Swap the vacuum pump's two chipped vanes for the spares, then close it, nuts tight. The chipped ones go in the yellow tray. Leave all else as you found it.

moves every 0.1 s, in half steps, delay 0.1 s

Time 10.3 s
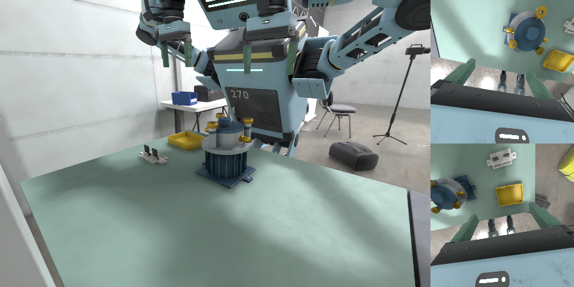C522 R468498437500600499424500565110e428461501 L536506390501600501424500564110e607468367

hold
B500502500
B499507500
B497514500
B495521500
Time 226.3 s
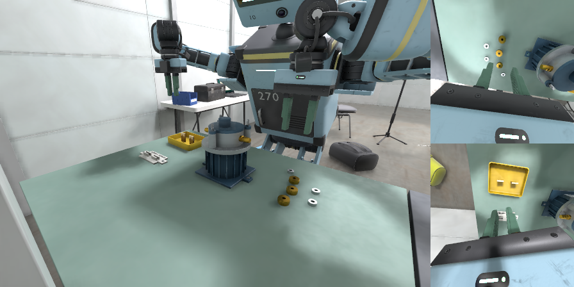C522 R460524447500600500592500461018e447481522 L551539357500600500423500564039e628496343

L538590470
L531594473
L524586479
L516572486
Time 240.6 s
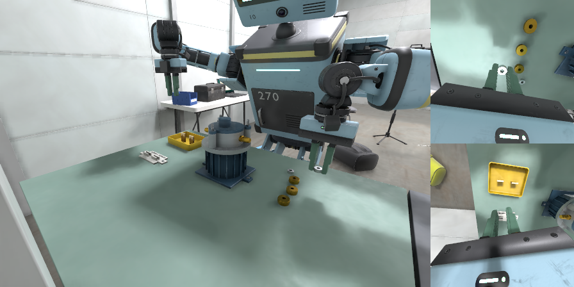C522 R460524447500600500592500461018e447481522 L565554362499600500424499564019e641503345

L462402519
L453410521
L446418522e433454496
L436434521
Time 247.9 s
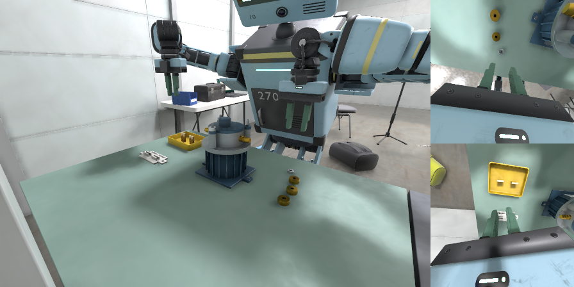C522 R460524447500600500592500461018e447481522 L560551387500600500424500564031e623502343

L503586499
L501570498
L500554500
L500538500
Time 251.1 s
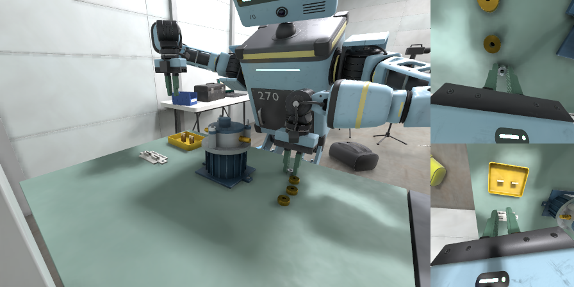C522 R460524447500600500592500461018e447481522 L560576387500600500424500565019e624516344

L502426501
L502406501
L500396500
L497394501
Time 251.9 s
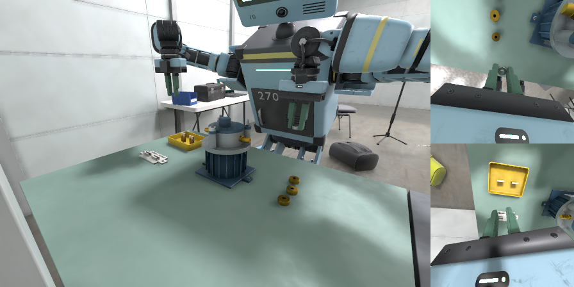C522 R460524447500600500592500461018e447481522 L557536387500600500424500564019e619494343

L435454501
L414472502
L403486501
L403496503
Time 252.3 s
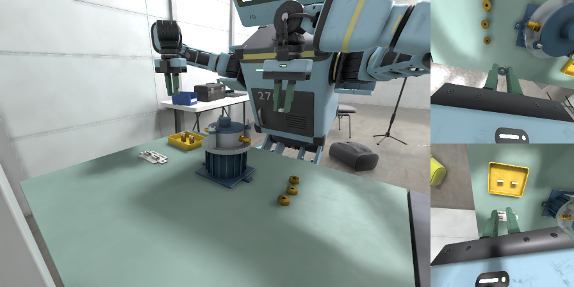C522 R460524447500600500592500461018e447481522 L542529388500600500424500564019e602489346

L411500503
L437510500
L465520498
L485524499e492506503
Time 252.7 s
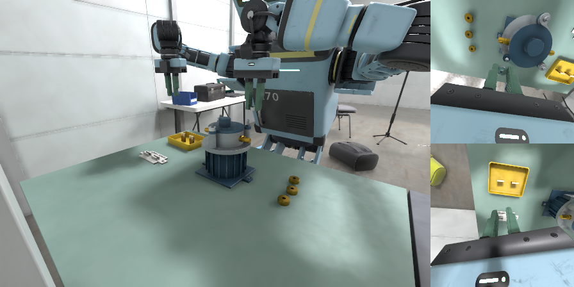C522 R460524447500600500592500461018e447481522 L526530388500600500424500564019e591490350

L494522499
L498514499
L500506500
hold
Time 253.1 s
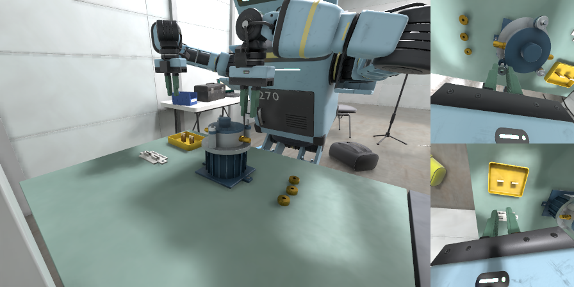C522 R460524447500600500592500461018e447481522 L525534388500600500424500564019e591491350

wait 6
L500502500
L498506499
L498510499
L500510500
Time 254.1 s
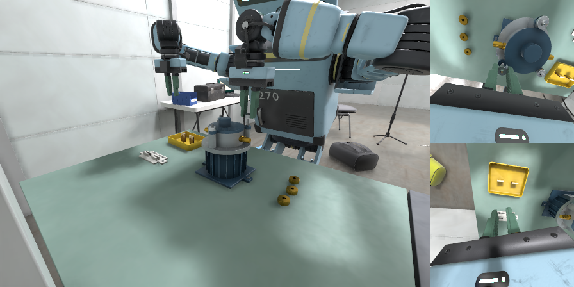C522 R460524447500600500592500461018e447481522 L525535387500600500423500564019e591492350

L500510500
L500510500
L500510500
L500508500
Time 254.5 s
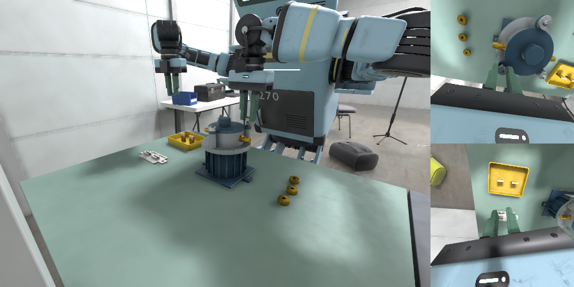C522 R460524447500600500592500461018e447481522 L525537388500600500424500564019e591493350

L500508500
L500510500
L500510500
L500510500
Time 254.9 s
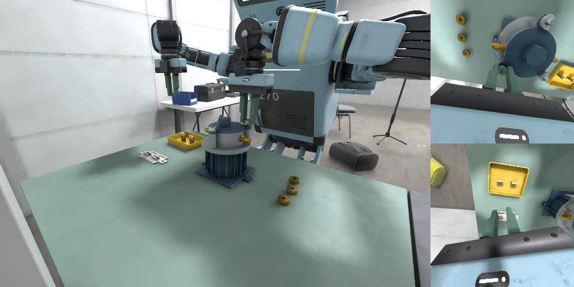C522 R460524447500600500592500461018e447481522 L525539388500600500424500564019e591494350

L500510500
L500510500
L500506500
L500500500
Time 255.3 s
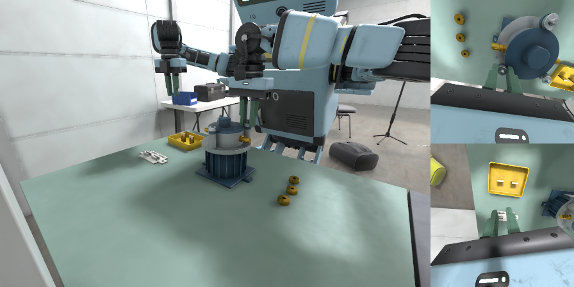C522 R460524447500600500592500461018e447481522 L525541388500600500424500564019e591495350

hold
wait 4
L500500500500500500512
hold
hold
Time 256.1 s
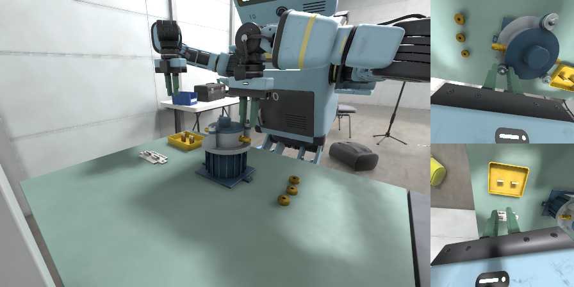C522 R460524447500600500592500461018e447481522 L525541388500600500424500564031e591495350

L500494500
L500482500
L503466499500498500500
L511450496501496498507
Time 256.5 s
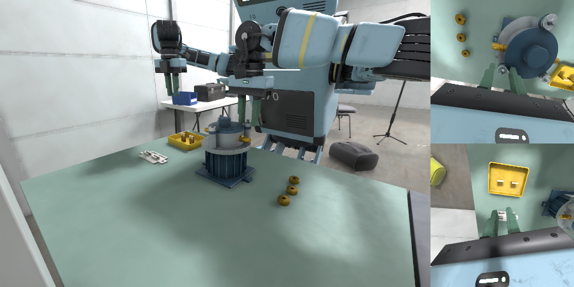C522 R460524447500600500592500461018e447481522 L525538388500600500423500564031e591493350

L531452487500490500500
L556468477500482500500
L580488466500476500500
L591500461500472500500
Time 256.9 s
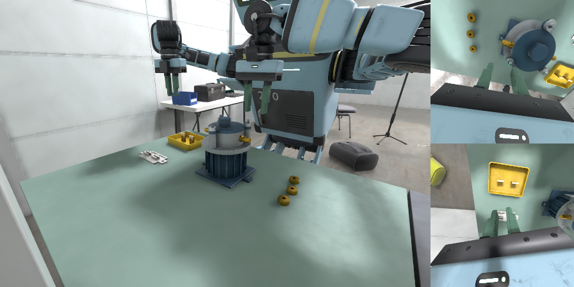C522 R460524447500600500592500461018e447481522 L533530384500600500417500556038e602490346

L589512464501470498500e599504480
L579522468501470498500
L563538473500470500500
L548556479500470500500
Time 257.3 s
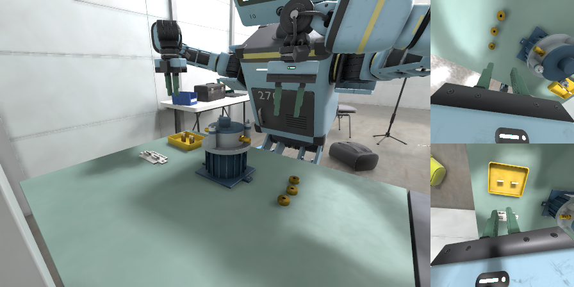C522 R460524447500600500592500461018e447481522 L552533377500600500407500537038e621493343

L531574487501470498500
L518588491501468498500
L509596496502470501500
L504594497502474501500
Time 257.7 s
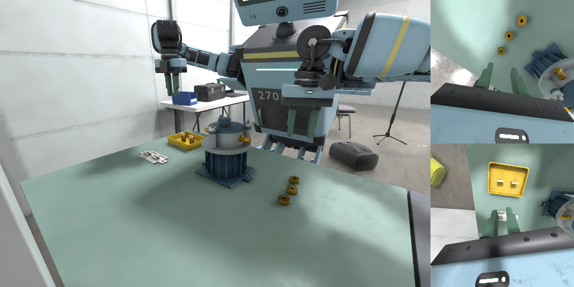C522 R460524447500600500592500461018e447481522 L558553374500600500401500512038e628502343

L503582499500482500500e505536503
L500568500500488500500e501526503
L500550500499494502500
L500536500
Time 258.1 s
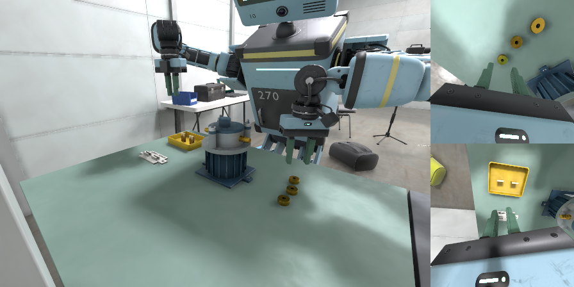C522 R460524447500600500592500461018e447481522 L559567374500600501400500502038e629509344

L500520500
L498508499
hold
L500500500
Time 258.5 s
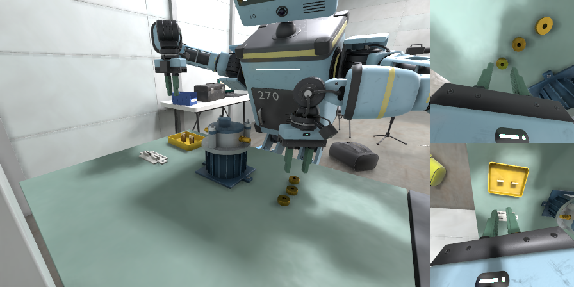C522 R460524447500600500592500461018e447481522 L558570374500600500400500502038e629510344

hold
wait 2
L500508500
L500518500
L500528500
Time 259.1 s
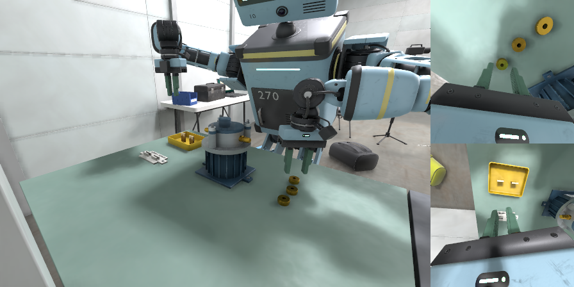C522 R460524447500600500592500461018e447481522 L559573374500600500400500502038e629511344

L500532500
L500530500
L500522500
L500512500
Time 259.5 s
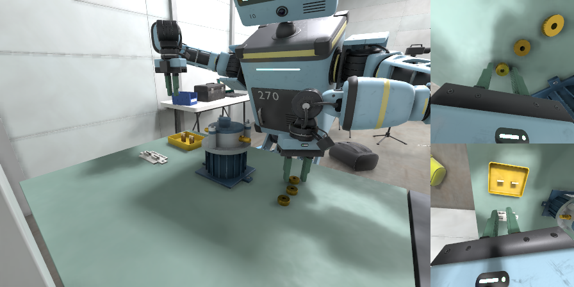C522 R460524447500600500592500461018e447481522 L559578374500600500400500502038e629514345

hold
hold
L500500500500498500484
hold
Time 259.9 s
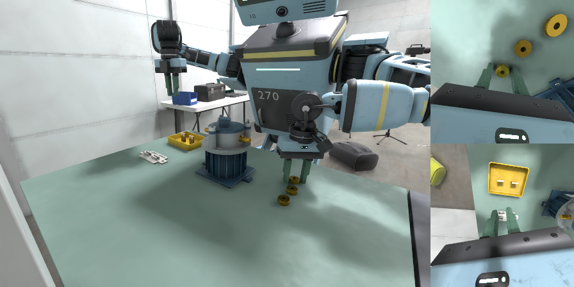C522 R460524447500600500592500461018e447481522 L559579374500600500400500501037e629515345

hold
hold
hold
L500500500500502500494
hold
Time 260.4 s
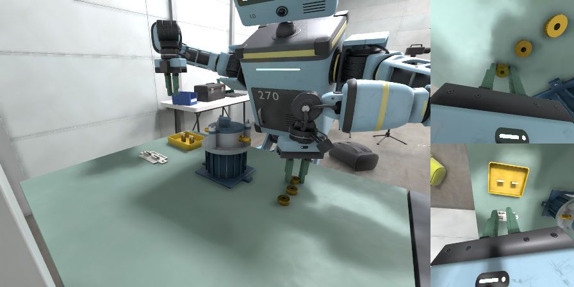C522 R460524447500600500592500461018e447481522 L559579374500600500400500501028e629515345

hold
L500488500
L500472500
L500446500e500472496
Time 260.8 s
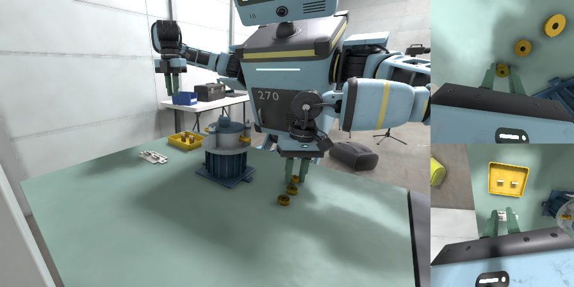C522 R460524447500600500592500461018e447481522 L559575374500600500400500502028e629514344

L500422500e498460495
L500404500e496452496
L499394502499502497500e494448495
L496390503499504497500e488444496
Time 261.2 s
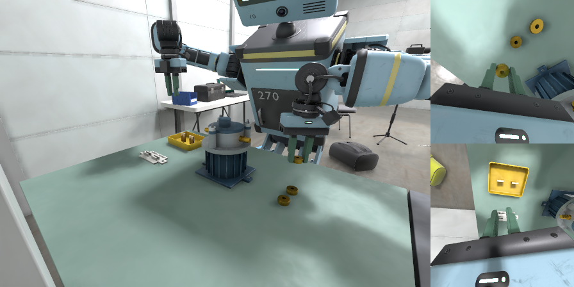C522 R460524447500600500592500461018e447481522 L558557374500600500400500502028e629504343

L494394504501504498500
L484406510500504500500
L471420517500504500500
L456438525500504500500
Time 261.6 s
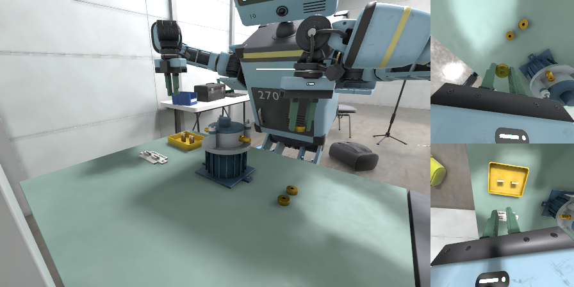C522 R460524447500600500592500461018e447480522 L553534376500600500400500505028e623494343

L440456535500504500500
L424474545500506500500
L412488550e401480520
L406496554500504500500e396482529
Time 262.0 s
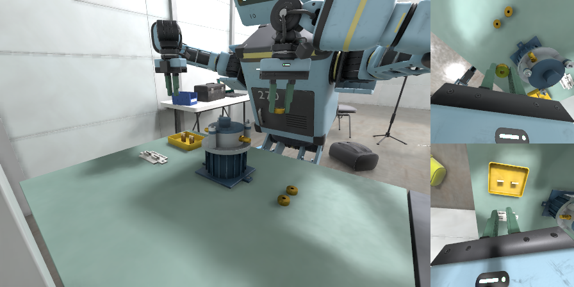C522 R460524447500600500592500461018e447481522 L539529385500600500400500509028e604489346

L405496555500504500500e397488536
L404498557500506500500e397490545
L405498555
L410500551501504503500
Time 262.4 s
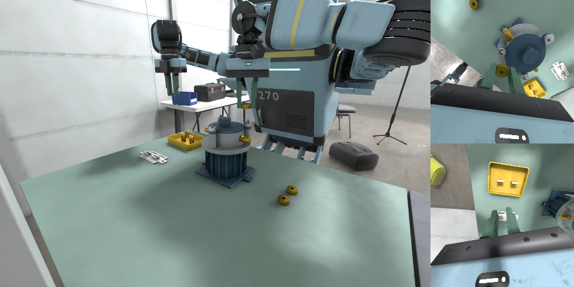C522 R460524447500600500592500461018e447481522 L518529397501600500401501512028e581486356

L421502546501504503500
L446512531
L470520516
L487524504
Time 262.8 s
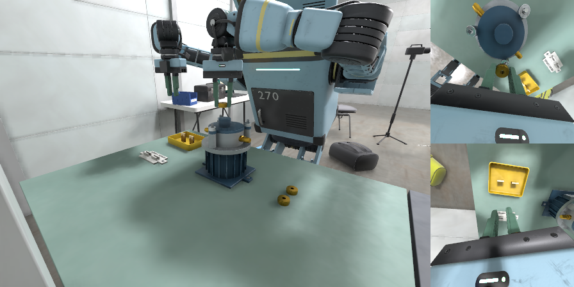C522 R460524447500600500592500461018e447481522 L506532404501600500401500514028e570487363

L495522502
hold
L500504500
hold
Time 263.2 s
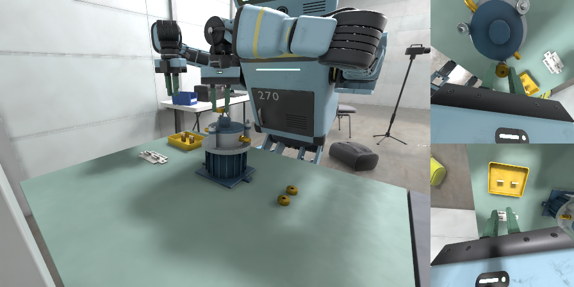C522 R460524447500600500592500461018e447481522 L505534404500600500401500514028e570489363

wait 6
L500502500
L499504502
L499506502500492500500
L500506500500476500500
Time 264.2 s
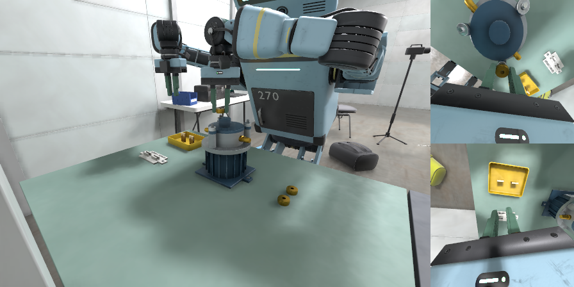C522 R460524447500600500592500461018e447481522 L505535404500600500401500513028e570489363

L500506500500466500500
L500506500500462500500e503492499
L500506500500460500500
L500504500500460500500
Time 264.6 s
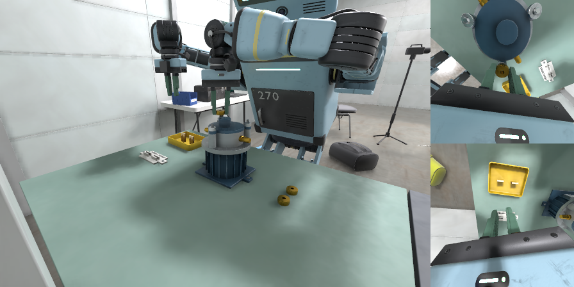C522 R460524447500600500592500461018e447481522 L505536404500600500401500484028e570488363

L500506500500462500500
L500508500502462501500
L499506502502470501500
L500500500500506500500
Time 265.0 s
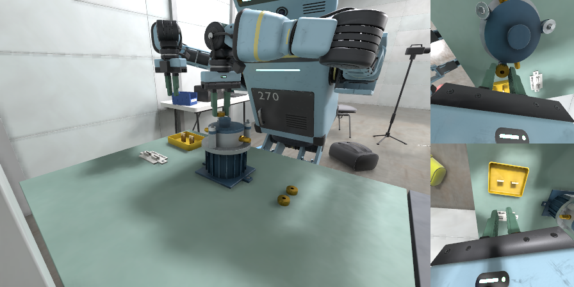C522 R460524447500600500592500461018e447481522 L505537404500600500408500461028e570489363

hold
hold
hold
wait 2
L500500500500514500500
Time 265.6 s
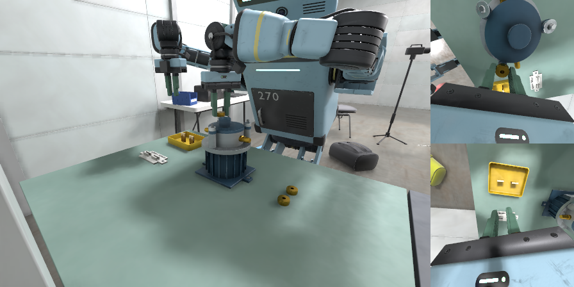C522 R460524447500600500592500461018e447481522 L505537404500600500406500466028e570489363

L500500500500532500500
L500500500498562499500
L500500500498588499500e500504500
L500500500500602500500
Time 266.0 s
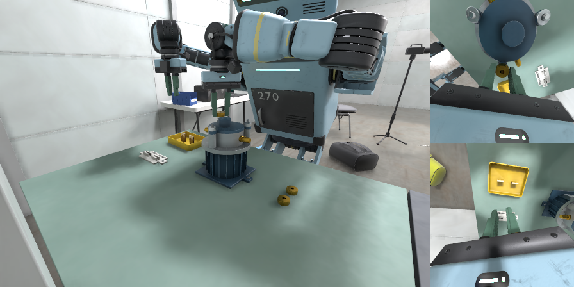C522 R460524447500600500592500461018e447481522 L505537404500600500400500499028e570490363

L500500500500604500500
L500500500500604500500e500502500
L500500500499604502500
L500502500499604502500
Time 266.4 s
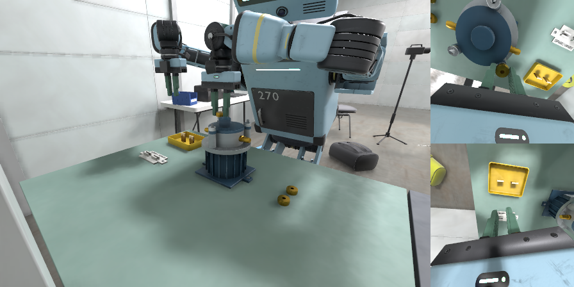C522 R460524447500600500592500461018e447481522 L505537404500600500434500575028e570491363

L500500500500604500500
L500500500500604500500
L500500500499606502500e501504498
L500500500497606501500
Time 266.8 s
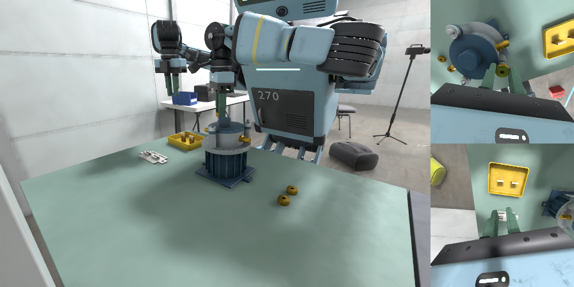C522 R460524447500600500592500461018e447481522 L505537404500600500506500600028e569493363

L500500500498604499500
L500500500498604499500e500504500
L500500500499604502500
L500502500499604502500e500498500
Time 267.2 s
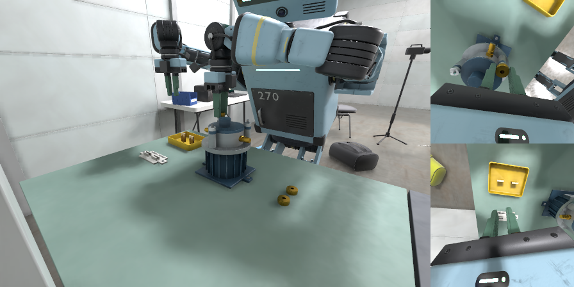C522 R460524447500600500592500461018e447481522 L505537404500600500568500574028e569494363

L500500500498606499500
L500500500498606499500
L500500500499604502500
L500500500499604502500
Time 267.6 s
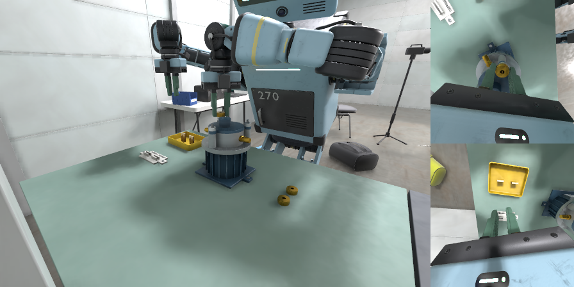C522 R460524447500600500592500461018e447481522 L505537404500600500600500495028e569495363

L500500500499604502500e500498500
L500500500499604502500
L500502500499606502500
L500502500499606502500
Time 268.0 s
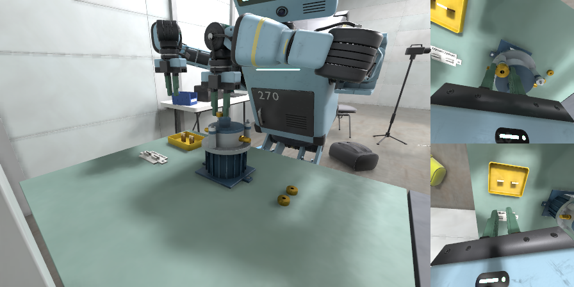C522 R460524447500600500592500461018e447481522 L505537404500600500575500433028e569496363

L500502500499604502500e501502498
L500502500499604502500
L500502500499600502500
L500500500500576500500
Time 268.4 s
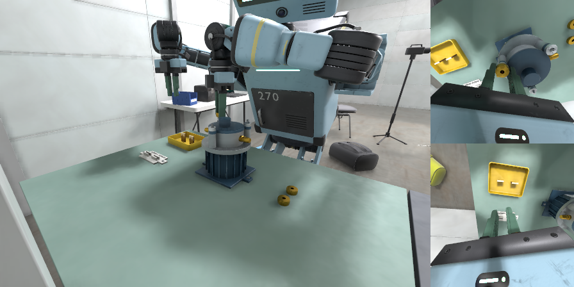C522 R460524447500600500592500461018e447481522 L505537404500600500506500400028e569497363

L500500500500546500500
L500500500500520500500
L500500500500506500500
hold
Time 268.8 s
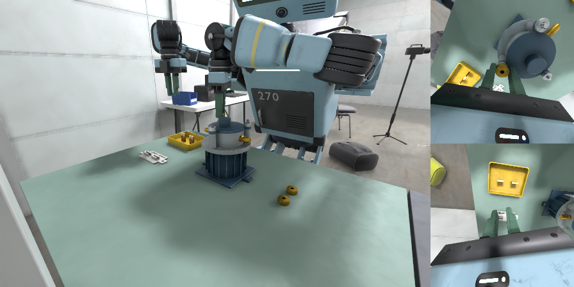C522 R460524447500600500592500461018e447481522 L505537404500600500477500403028e569497363

hold
L500502500500486500510e503490499
L500500500500468500500
L500500500500438500500
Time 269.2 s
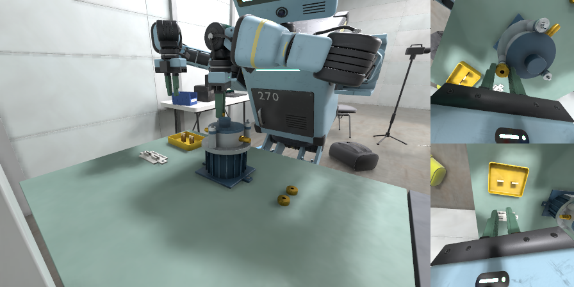C522 R460524447500600500592500461018e447481522 L505537404500600500487500401038e569496363

L501502498500410500500
L500500500500398500500
L500500500500396500500
L500500500502394501500e500492500
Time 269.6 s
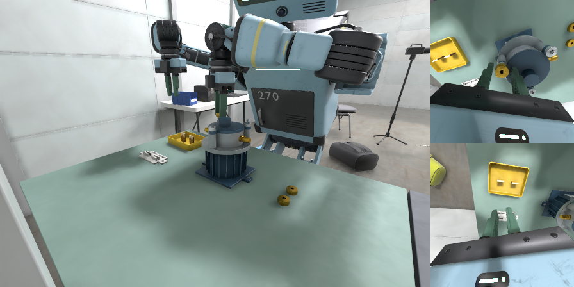C522 R460524447500600500592500461018e447481522 L505537404500600500555500417038e569496363

L500500500503394499500
L500500500501394498500
L500500500500394500500
L500500500500394500500e500496500
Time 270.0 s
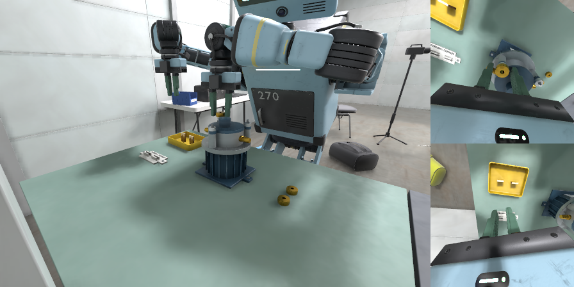C522 R460524447500600500592500461018e447481522 L505538404500600500598500481038e569495363

L500498500502394501500
L500498500502394501500
L500498500500396500500e503492499
L500500500501396498500
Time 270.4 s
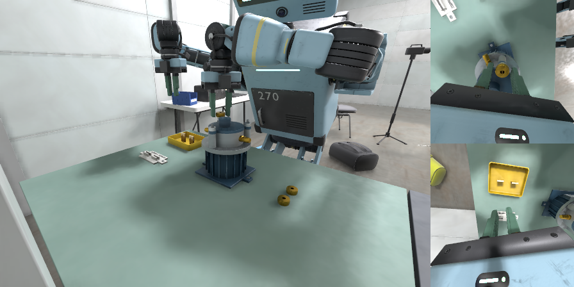C522 R460524447500600500592500461018e447481522 L505537404500600500583500556038e569494363

L500500500503394499500
L500502500503394499500e500496500
L500500500500394500500
L500500500500394500500
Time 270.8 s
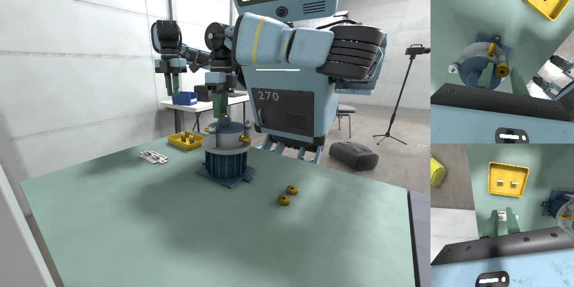C522 R460524447500600500592500461018e447481522 L505537404500600500519500598038e569493363

L500500500500394500500e503492499
L500500500502394501500
L500498500502396501500
L500500500503396499500
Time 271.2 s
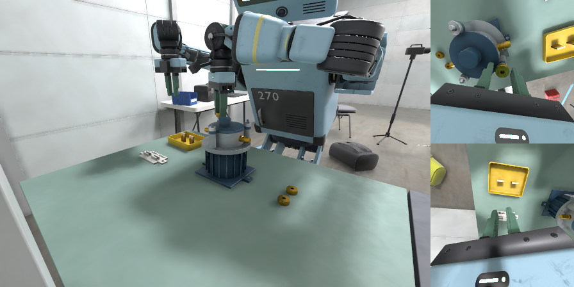C522 R460524447500600500592500461018e447481522 L505537404500600500444500583038e570492363

L500500500501394498500e499490502
L499500502500394500500
L499500502500394500500
L500500500502394501500e503492499
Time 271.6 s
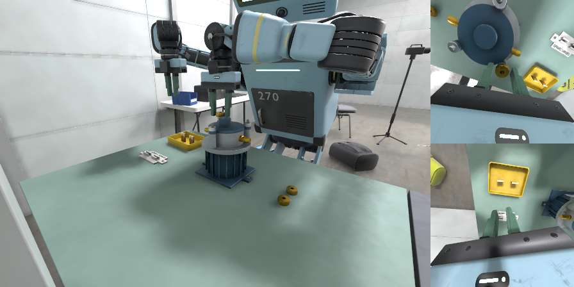C522 R460524447500600500592500461018e447481522 L505537404500600500402500519038e569491363

L501500498502400501500
L501498498500426500500
L500500500500456500484
L499500502500492500500
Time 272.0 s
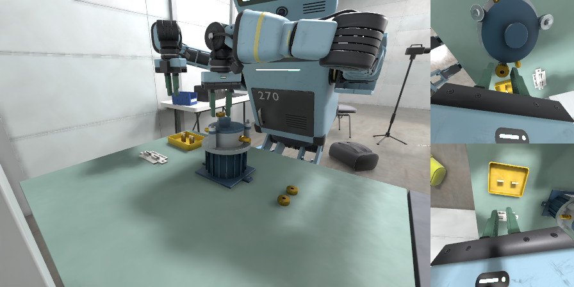C522 R460524447500600500592500461018e447481522 L505537404500600500406500466038e570489363

L500500500500524500500
L500500500500564500500e500500500
L500500500500596500500
L500500500500610500500
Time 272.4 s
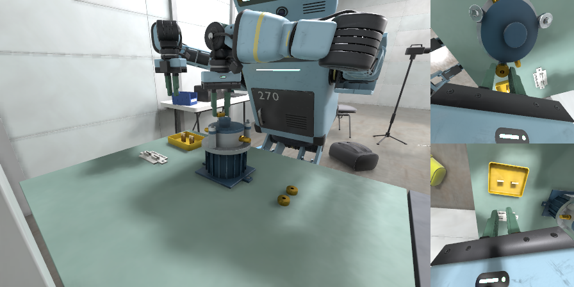C522 R460524447500600500592500461018e447481522 L505537404500600500400500494028e570490363

L500500500500612500500
L500500500497610501500e500502500
L500500500497612501500
L500500500500612500500
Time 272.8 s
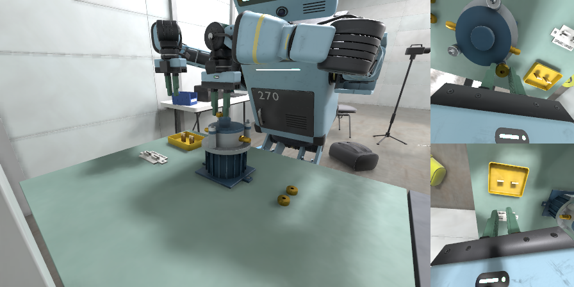C522 R460524447500600500592500461018e447481522 L505537404500600500436500577028e570492363

L500500500500612500500
L500500500498612499500e500502500
L500500500498612499500
L500500500498612499500
